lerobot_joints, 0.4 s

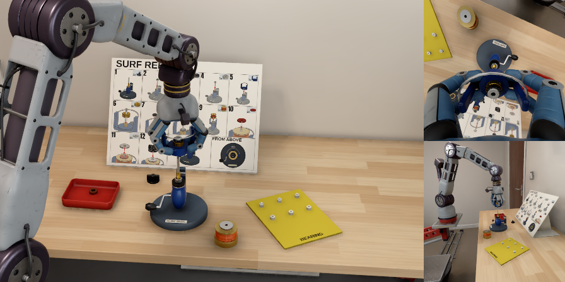R joints 29 20 101 0 58 -140, 765 -256 187, 1 0 -100, -36 93 0, 33, tips 18 -25 131, 18 24 130, -18 24 130, -18 -24 130. Torso joints 334. Camera -517 -414 952, 87 5 -50, 7 -100 1
{"j1.pos": 29.2, "j2.pos": 20.0, "j3.pos": 101.3, "j4.pos": 0.3, "j5.pos": 58.5, "j6.pos": -140.3, "grip.pos": 26, "thumb_x.pos": 18.3, "thumb_y.pos": -25.2, "thumb_z.pos": 130.9, "index_x.pos": 18.4, "index_y.pos": 23.8, "index_z.pos": 130.3, "middle_x.pos": -18.4, "middle_y.pos": 23.6, "middle_z.pos": 130.0, "ring_x.pos": -18.4, "ring_y.pos": -24.3, "ring_z.pos": 130.4, "t1.pos": 333.8}

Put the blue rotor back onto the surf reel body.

{"j1.pos": 29.2, "j2.pos": 22.3, "j3.pos": 104.3, "j4.pos": 0.3, "j5.pos": 53.2, "j6.pos": -140.3, "grip.pos": 15, "thumb_x.pos": 18.2, "thumb_y.pos": -19.3, "thumb_z.pos": 128.7, "index_x.pos": 18.4, "index_y.pos": 14.8, "index_z.pos": 127.1, "middle_x.pos": -18.4, "middle_y.pos": 13.7, "middle_z.pos": 126.0, "ring_x.pos": -18.4, "ring_y.pos": -14.3, "ring_z.pos": 126.4, "t1.pos": 333.8}
